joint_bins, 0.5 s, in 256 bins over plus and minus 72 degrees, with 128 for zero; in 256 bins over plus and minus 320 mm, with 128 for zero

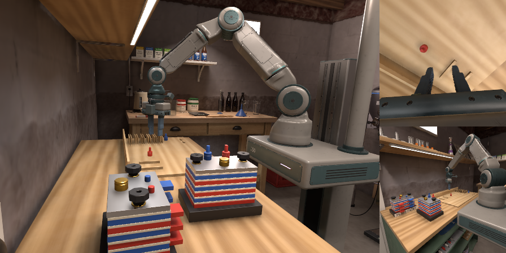R joints 42 37 26 100 -21 47 131, 543 -200 986, 0 1 -100, -68 73 0, 36. Torso joints 589. Base. Camera 680 756 1180, -28 -95 -17, -96 27 4

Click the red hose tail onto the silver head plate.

130 139 121 119 128 124 133 82 128 128 128 128
